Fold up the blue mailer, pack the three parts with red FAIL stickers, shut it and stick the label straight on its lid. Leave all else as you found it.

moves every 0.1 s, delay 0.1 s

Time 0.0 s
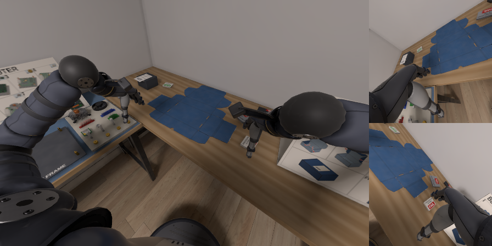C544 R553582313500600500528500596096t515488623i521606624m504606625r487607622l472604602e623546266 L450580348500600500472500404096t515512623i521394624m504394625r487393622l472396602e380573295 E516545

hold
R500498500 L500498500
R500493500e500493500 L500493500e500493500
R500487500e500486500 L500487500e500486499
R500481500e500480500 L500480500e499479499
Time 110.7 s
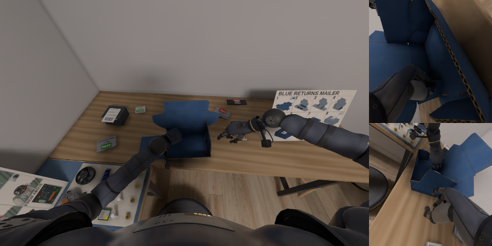C552 R560638328503600504407501536045t520526624i522599624m504573622r488569619l476556606e634568262 L482657345467576556409491459000t516457624i520444626m505448625r489452620l472450610e417628257 E499552

R500499491509515508500m500508502r500510500l498522499
R500499491509515508500l500508498 Lt504464479i499522489m500512494
R500500492508514508500l500503499
R500500493507512508500
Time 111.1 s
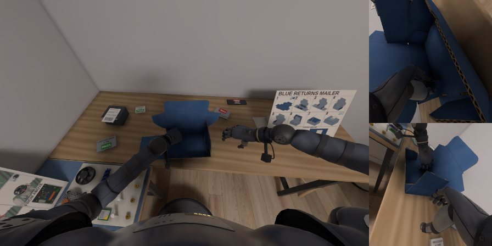C552 R560638325494598518418485555066t515507624i521588625m504587625r487588621l472589609e637564252 L482657345467576556409491459000t516457624i521444626m503449625r489452620l472450610e417628258 E499552

R499501494506510507500
R497501495505509506500
R494502495505509505500
R492503496505509505500
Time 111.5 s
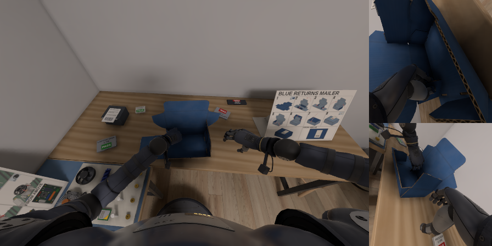C552 R559638322488595528429472564066t515506624i521588625m504587626r487588621l472590609e638564247 L482657345467576556409491459000t517457624i522444626m502449625r489452620l472450610e417628257 E499552

R490504496506509505500
R488505496507511506500 Li497523489m503512493
R486505495508513508500e494532482
R485505494509515509500
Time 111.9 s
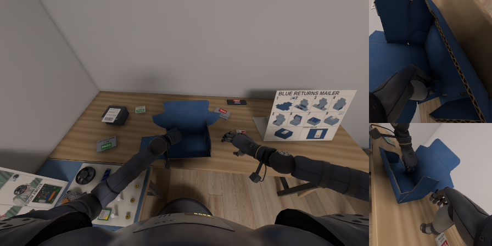C552 R554639319484590541444458572066t515506624i521588625m504587626r487588621l472590609e636574242 L482657344467576556409491459000t516457624i522444626m501449625r489453620l472450610e417628257 E499552

R486505492509515509500
R485505493509514508500
R484506493509514508500
R484507493509515508500
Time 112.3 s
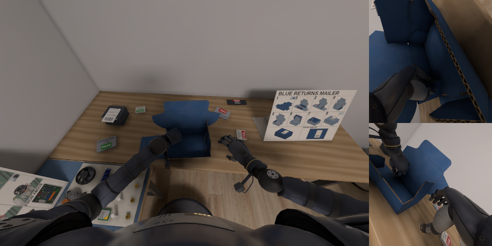C552 R548640317483583554464444575066t515506624i521588625m504587626r487588621l472590609e629592231 L482657345467576556409491459000t516457624i522444626m502449625r489453620l472450610e417628257 E499552

R484506493508515508500 Lm503513492
R480505495507512506500
R476505498505509503500
R475505501502507501500 L498510499m499510495
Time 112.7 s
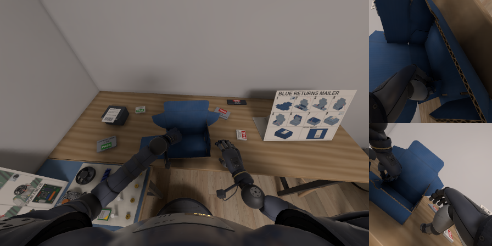C552 R539643314488574566486433572066t515506624i521588625m504587626r487588621l472590609e614608220 L482657345467576556409491459000t517457624i522444626m507449625r489453620l472450610e417628258 E499552

R476503502501505500500
R479504504500503500500
R482504508499501500500e484515508 Lm501512493
R487503513497499500500i502501501
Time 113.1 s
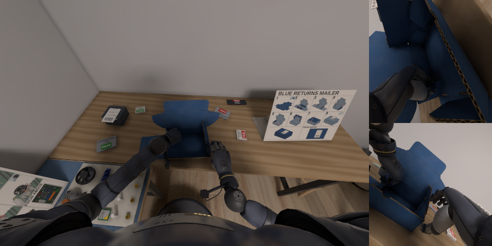C552 R531644316492573568491432573066t515506624i519587625m504587626r487588621l472590609e603617220 L482657345467576556409491459000t517457624i522444626m505449625r489452620l472450610e417628258 E499552

R492503516496498499500
R495503517496498499500i503500501 Lt503462477i497522489m497511494r499501499
R497503518497498499500i503499500
R498503514i503498500
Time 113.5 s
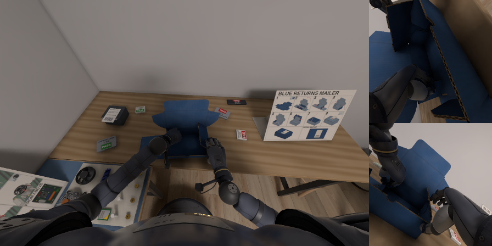C552 R529644321492576565490434575068t515505624i520589626m504587626r487588621l472590609e602620225 L482657345467576556409491459000t517458624i522445626m508448625r488452620l472450610e417628258 E499552

hold
R499503503498499500500t500502500
hold
Rt500502501
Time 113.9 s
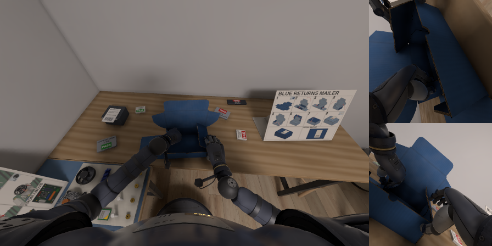C552 R529644323491576564490435576067t515505624i521588625m504587626r487588621l472590609e601620227 L482657345467576556409491459000t517458624i522445626m507448625r488452620l472450610e417628258 E499552

Rt501502501i501498500
hold
R498503504494497498500
R495505507488494497500i500498500m500499500r500495500l500495500
R494505508485492497500t501506500i500496501m500498500r500494500l500494500
